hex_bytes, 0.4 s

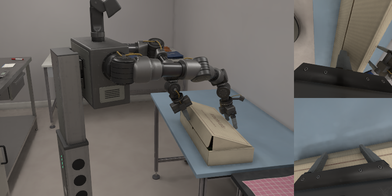R 472 696 1515, 30 95 5, 15 0 -99, 100. L 227 666 1518, 46 89 7, 88 -46 13, 0. Base. Camera 776, 0 34 94, 100 1 0

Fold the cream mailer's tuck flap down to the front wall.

800800800800800800162804847812800800800FCC800800800
